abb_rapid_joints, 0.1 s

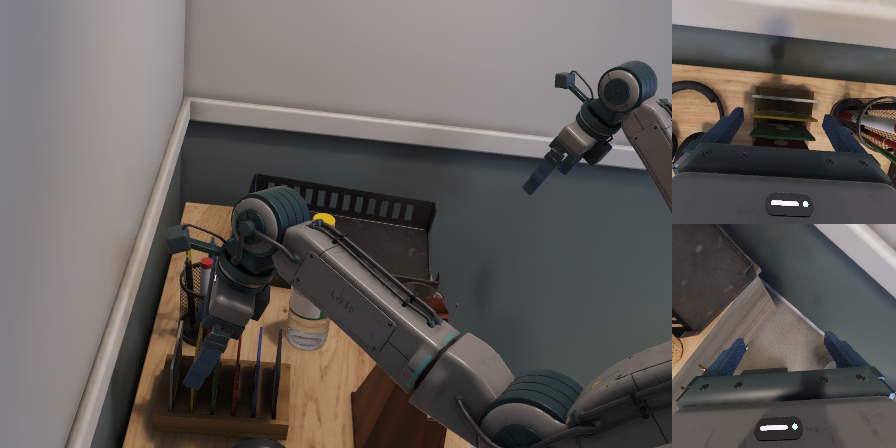R joints 23 0 105 0 -107 0, 625 -241 184, 36 0 -93, 0 -100 0, 110. L joints 36 14 68 -1 -88 39, 725 429 102, 24 24 -94, 71 -70 0, 110. Torso joints 842. Camera 169 901 767, 52 -66 -54, -72 -68 14
T_ROB_R: MoveAbsJ [23.4,0.3,104.8,0.4,-107.0,-0.1], vmax, fine, tool0;
T_ROB_R: g_MoveTo 110.0;
T_ROB_L: MoveAbsJ [35.8,14.2,67.9,-0.7,-88.3,38.5], vmax, fine, tool0;
T_ROB_L: g_MoveTo 110.0;
Set_torso [842.4];

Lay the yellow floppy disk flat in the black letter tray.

T_ROB_R: MoveAbsJ [23.4,0.3,104.7,0.4,-106.9,-0.1], vmax, fine, tool0;
T_ROB_L: MoveAbsJ [35.6,14.1,68.1,-1.1,-88.1,38.6], vmax, fine, tool0;
T_ROB_L: g_MoveTo 85.0;
